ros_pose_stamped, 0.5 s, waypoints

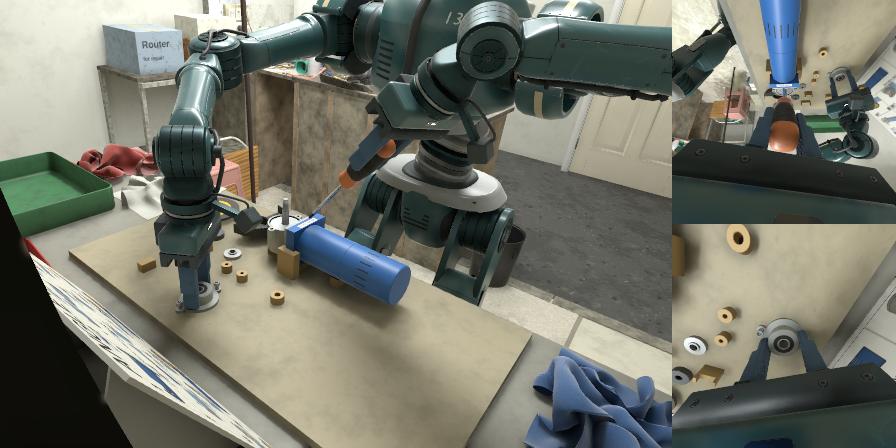R 567 -60 32, 0 0 -100, 81 58 0, 39. L 386 90 229, 0 -62 -79, 97 -20 16, 29. Base. Camera 875 406 438, -71 -52 -47, -62 78 7
right_pose: {position: {x: 0.5670, y: -0.0596, z: 0.0321}, orientation: {x: 0.458, y: 0.889, z: -0.001, w: 0.000}}
right_gripper: {position: 0.0391}
left_pose: {position: {x: 0.3864, y: 0.0901, z: 0.2288}, orientation: {x: 0.748, y: 0.578, z: -0.199, w: 0.258}}
left_gripper: {position: 0.0288}
base: {forward: 0.0000, left: 0.0000, turn_left: 0.000}

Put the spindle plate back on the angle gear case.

right_pose: {position: {x: 0.5597, y: -0.0592, z: 0.0703}, orientation: {x: 0.458, y: 0.889, z: -0.001, w: 0.000}}
right_gripper: {position: 0.0000}
left_pose: {position: {x: 0.3864, y: 0.0901, z: 0.2290}, orientation: {x: 0.748, y: 0.578, z: -0.200, w: 0.258}}
left_gripper: {position: 0.0000}
base: {forward: 0.0000, left: 0.0002, turn_left: 0.000}
